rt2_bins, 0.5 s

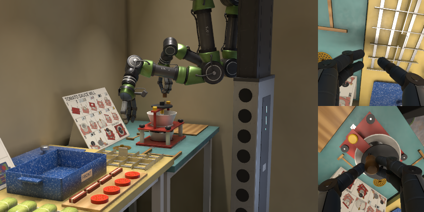R 363 5 265, -6 4 -100, -87 49 7, 16, tips 0 -18 145, 12 16 147, -12 15 146. L 282 454 192, 0 0 -100, -21 98 0, 23, tips 0 20 145, 12 -20 146, -12 -20 146. Base. Camera -736 1902 536, 51 -85 -16, -86 -51 0

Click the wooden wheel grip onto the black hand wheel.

0 127 128 109 128 128 128 252 128 128 128 128 128 128 128 128 128 128 128 128 128 128 128 209 128 128 128 128 128 128 128 128 128 128 128 128
